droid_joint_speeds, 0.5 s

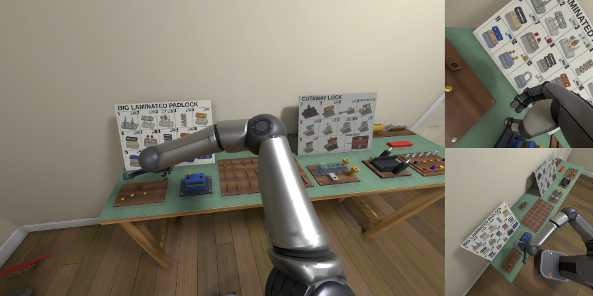R joints 122 26 54 98 -103 -66 95, 565 -67 80, -1 0 -100, 93 -36 -1, 17, tips 13 25 104, 20 54 105, 5 55 105, -8 34 55. Torso joints 709. Base. Head -32 40. Camera 123 -47 542, 65 -41 -64, -53 -85 0

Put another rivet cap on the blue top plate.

[-0.25, -0.43, 0.08, -0.40, -0.01, 0.06, -0.02, 0.78, 0.000, 0.000, 0.000, 0.000, 0.000, 0.000, 0.000, 0.000, 0.000, 0.000, 0.000, 0.000, 0.001, 0.000, 0.000, 0.000, 0.00, 0.00]
